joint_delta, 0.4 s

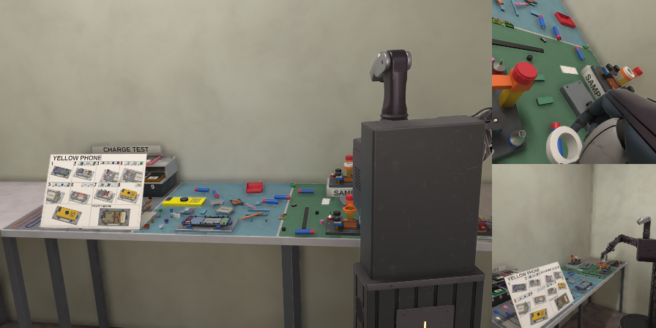R joints 106 54 -116 127 53 -55 68, 466 -125 113, 1 0 -100, 94 33 1, 25, tips 12 12 105, 12 64 106, 5 36 61, -8 34 54, -18 33 49. Torso joints 609. Base. Camera -1104 437 669, 96 -6 -26, -8 -100 -5

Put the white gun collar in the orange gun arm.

R499315550542493405669496t500502500i500497500m500500500r500500499l500500500 T502 B500500500
